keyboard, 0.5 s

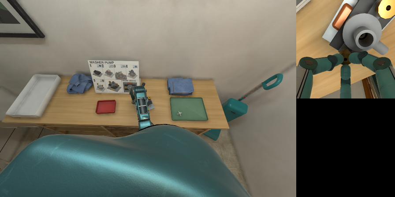R -85 772 427, -1 100 0, 43 0 -90, 13, tips 0 -13 151, 13 8 152, -13 7 151. Base. Camera 886, 0 86 50, 100 0 0

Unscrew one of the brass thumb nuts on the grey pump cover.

> f2 q57 z8 thumb 0 -1 1 index 1 0 1 middle 0 1 1
